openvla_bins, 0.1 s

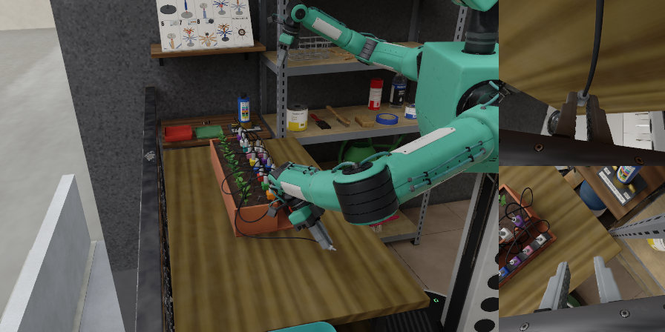R 127 -421 1647, -25 80 55, 30 -47 83, 30. L 209 208 1106, 54 84 3, 51 -36 78, 12. Base. Camera 1569, -2 -89 -45

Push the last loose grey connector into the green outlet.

128 128 128 128 128 128 69 126 110 123 130 119 137 0 128 128 128
